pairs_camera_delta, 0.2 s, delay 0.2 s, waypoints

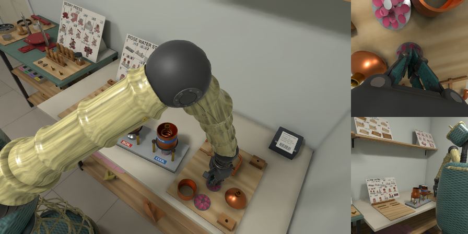R 168 277 964, -5 69 72, -33 -70 64, 4. Base. Camera 913, 5 -69 -72

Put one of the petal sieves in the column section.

position x=+0 y=-3 z=-3 rotation rx=+0.1 ry=-0.2 rz=-0.5 grip=-4 | base forward=+0 left=+0 turn_left=+0.1
